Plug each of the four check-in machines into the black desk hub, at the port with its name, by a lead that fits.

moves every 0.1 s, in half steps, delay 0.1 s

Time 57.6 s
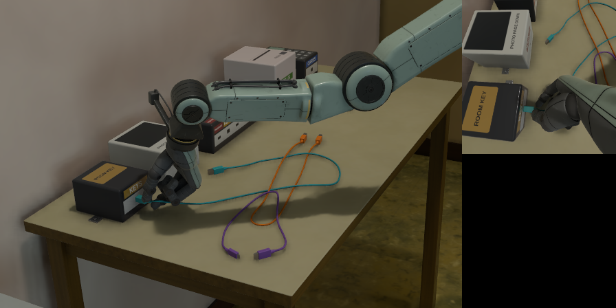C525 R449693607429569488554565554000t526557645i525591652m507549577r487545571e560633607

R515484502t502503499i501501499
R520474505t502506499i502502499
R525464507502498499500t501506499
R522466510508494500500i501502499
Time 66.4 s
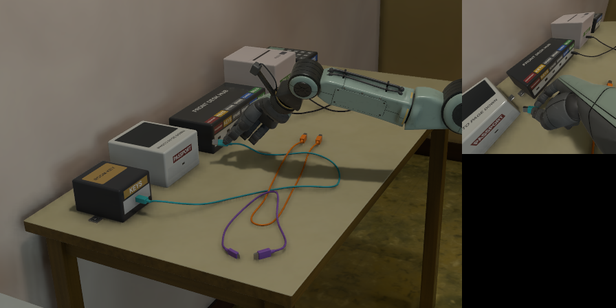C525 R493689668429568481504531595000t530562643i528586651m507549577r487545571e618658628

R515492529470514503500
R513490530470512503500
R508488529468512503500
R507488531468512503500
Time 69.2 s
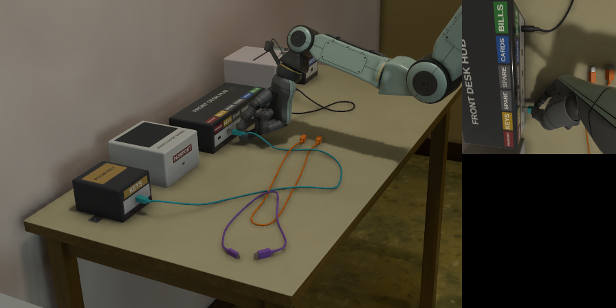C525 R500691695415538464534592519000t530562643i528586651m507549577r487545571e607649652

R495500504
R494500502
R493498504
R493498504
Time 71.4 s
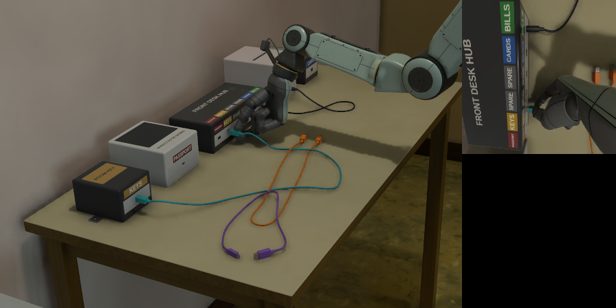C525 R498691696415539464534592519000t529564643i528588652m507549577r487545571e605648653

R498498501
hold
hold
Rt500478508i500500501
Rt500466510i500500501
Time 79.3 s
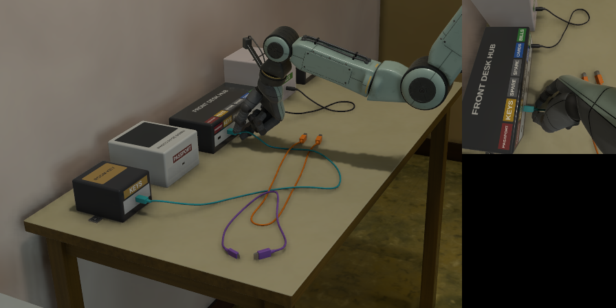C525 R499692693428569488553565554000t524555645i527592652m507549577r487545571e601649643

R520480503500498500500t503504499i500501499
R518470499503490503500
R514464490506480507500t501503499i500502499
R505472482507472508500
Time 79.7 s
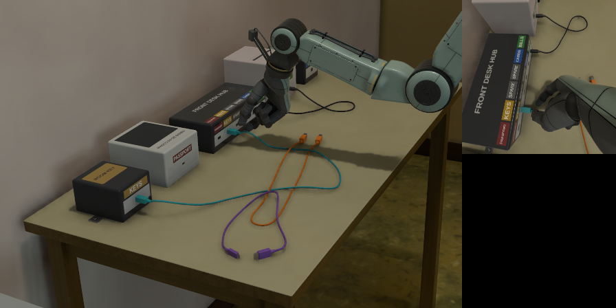C525 R502685692428567484547565559000t527559645i527593651m507549577r487545571e605651642

R500484477509468510500
R495490476511468509500
R497494476511466509500
R495494474512466511500
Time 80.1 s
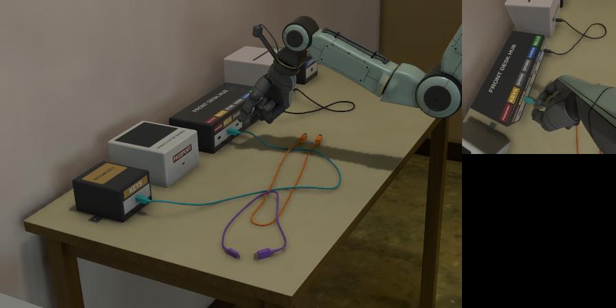C525 R502682686429564471526562574000t527559644i527594651m507549577r487545571e610654639

R497496474512468511500
R496496472512468511500
R498496471514468513500
R498496471516468512500
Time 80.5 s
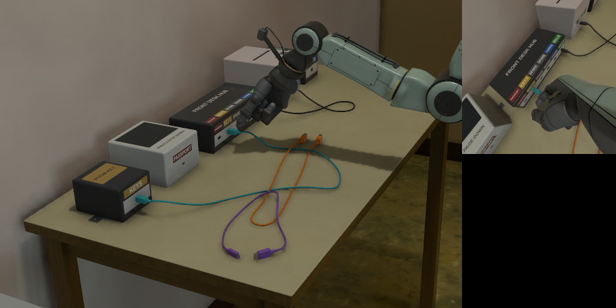C525 R501682680432562461504556582000t527559644i527594650m507549577r487545571e614655638

R500498471515468510500
R500496471514470513500
R500496471514470513500
R500496471516470512500
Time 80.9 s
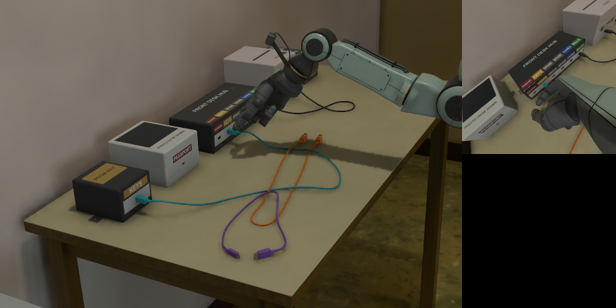C525 R501681673438562453479545587000t527559644i527594650m507549577r487545571e619657635

R500496471518470511500
R502498470517470510500
R501498468517470510500
R501498468516470512500
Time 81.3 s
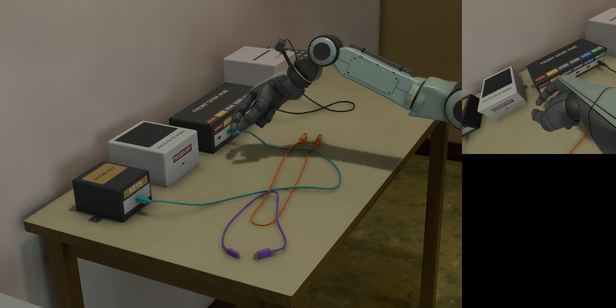C525 R501680666445565448456531584000t527559644i527594650m507549577r487545571e623659633

R503498468516470512500
R504498470517470510500
R501498468517468510500
R501498466516468512500
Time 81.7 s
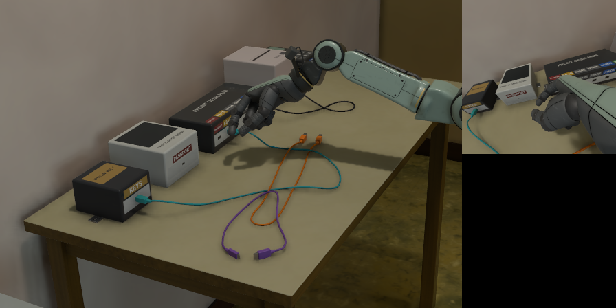C525 R502680658453569444433513573000t527559644i527594650m507549577r487545571e626659631

R503500466516470512500
R503500466515470510500
R501500466515470510500
R501502466516468512500
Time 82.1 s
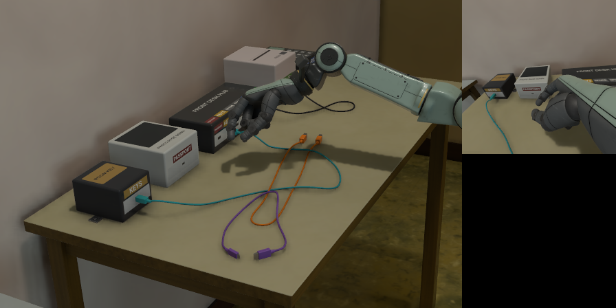C525 R503680651460572443419500558000t527559644i527594650m507549577r487545571e627660631

R500502465516468512500
R502500464516470512500
R502500464514470513500
R501502462514470513500
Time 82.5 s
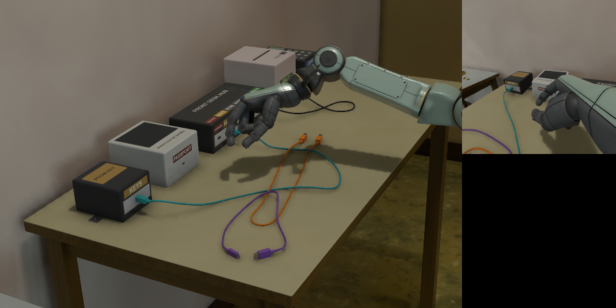C525 R503680643467576444408486536000t527559644i527594650m507549577r487545571e627660631

R502502464515470515500
R502502464515470515500
R502502464515470516500
R501504462513470517500
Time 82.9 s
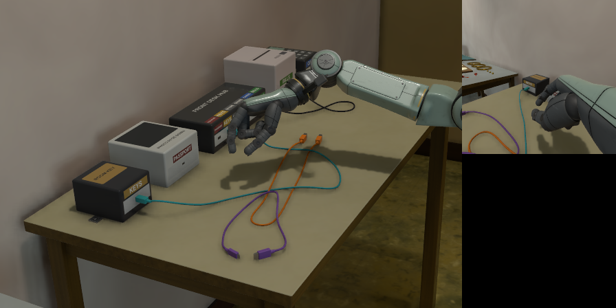C525 R503681634471580447405471508000t527559644i527594650m507549577r487545571e626659631

R503504462513470517500
R503504462513472517500
R501504462514472519500
R501502462514472519500
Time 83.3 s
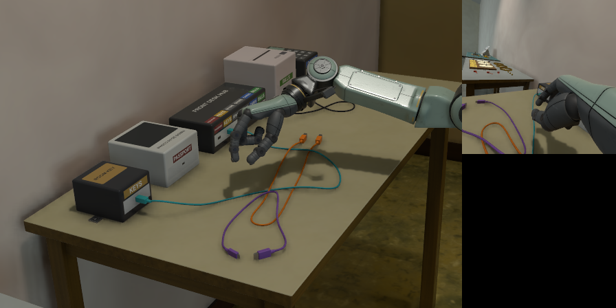C525 R504682626472582450410459483000t527559644i527594650m507549577r487545571e624659630

R503504462514474519500
R501504460514474521500
R501506460514472521500
R501506462514472521500
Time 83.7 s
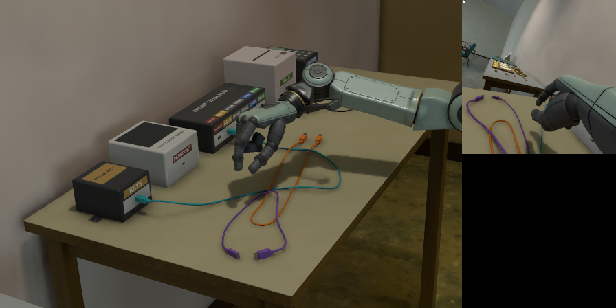C525 R504683618469583453422450463000t527559644i527594650m507549577r487545571e623659630

R501506462514474521500
R501504462514474519500
R501504462514474519500
R501504462512474521500
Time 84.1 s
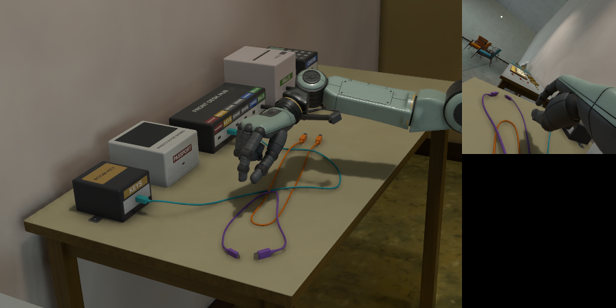C525 R504684608465583457442445440000t527559644i527594650m507549577r487545571e620658629

R501506460512474521500
R501504462514474521500
R500504463514474521500
R500502463514474521500
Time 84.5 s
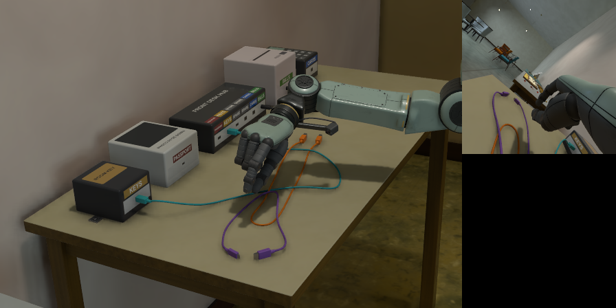C525 R504685600460582458465444424000t527559644i527594650m507549577r487545571e616657629

R500502463514474521500
R501504462512472521500
R501504462512472521500
R501502462512474521500
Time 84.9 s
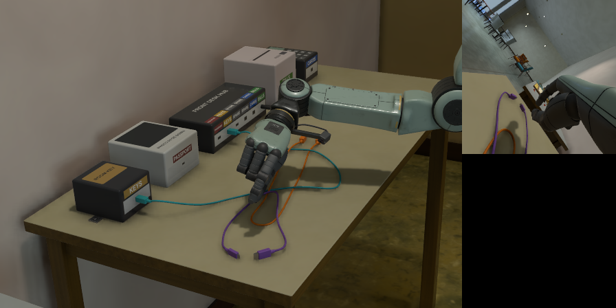C525 R504686591455579458491450414000t527559644i527594650m507549577r487545571e612656627

R500502465512474521500
R502502464512472519500
R502502464510472520500
R502506464511472522500
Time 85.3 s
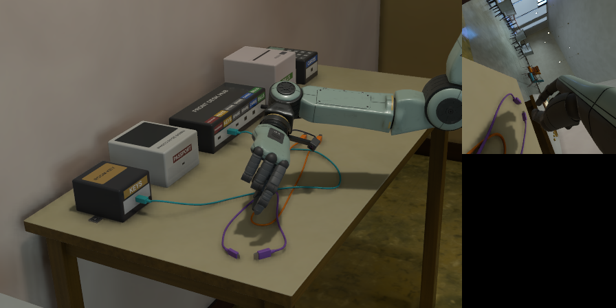C525 R504686584452576456514458411000t527559644i527594650m507549577r487545571e608654626

R501504462511472522500
R503506462508472521500
R506508463508472521500
R506514463508472521500
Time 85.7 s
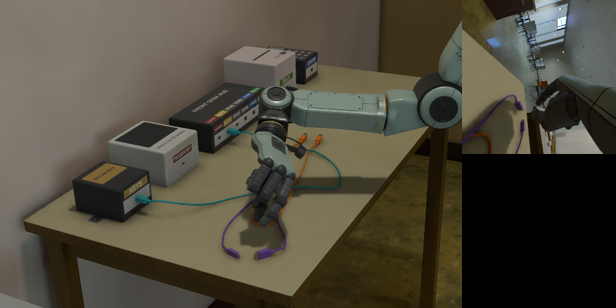C525 R504688574449570450543471414000t527559644i527594650m507549577r487545571e602652624

R506518465507474519500
R503522476506480515500
R504526486502488508500
R502518493
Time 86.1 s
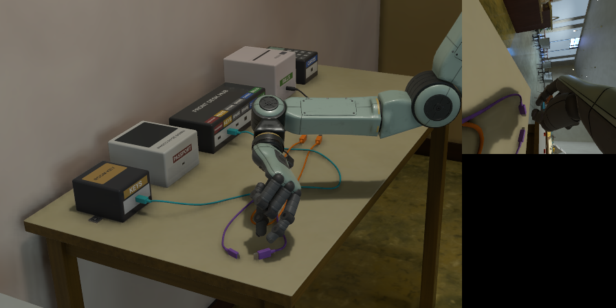C525 R505692569449567446558480421000t527559644i527594650m507549577r487545571e599650622

hold
hold
hold
hold
R501510502502500501500
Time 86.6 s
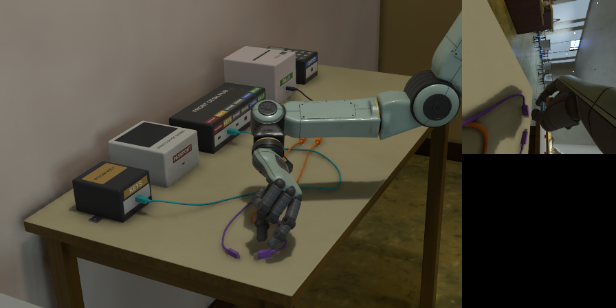C525 R505693568449567445558480421000t527559644i527594650m507549577r487545571e598650621

R502522501
R502524501
R500520500
R498514501
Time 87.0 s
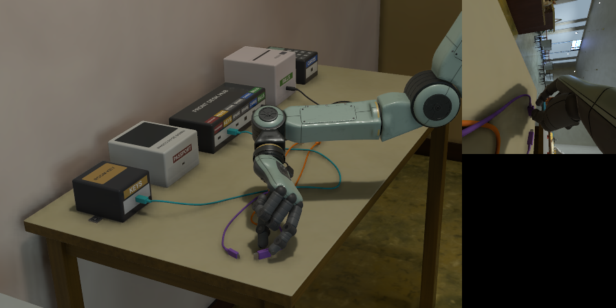C525 R505698568449567446559481421000t527559644i527594650m507549577r487545571e598650621

R500512500
hold
R500504500
hold
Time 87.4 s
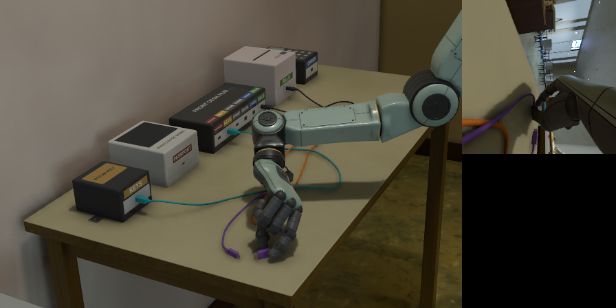C525 R505700568449567446558481421000t527559644i527594650m507549577r487545571e598650621

hold
Rt501500500i500493500
Rt504503498i501489500
Rt505505497i501489500
Rt505506497i500489500
Rt503506497i499489499
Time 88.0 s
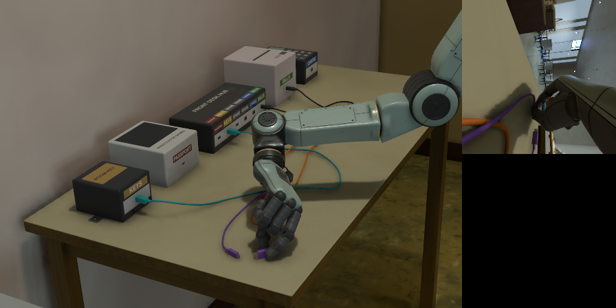C525 R505700568449567446558481421000t529561643i528585651m507549577r487545571e598650621

Rt501505498i499488499
Rt500505498i500488498
hold
R500502500
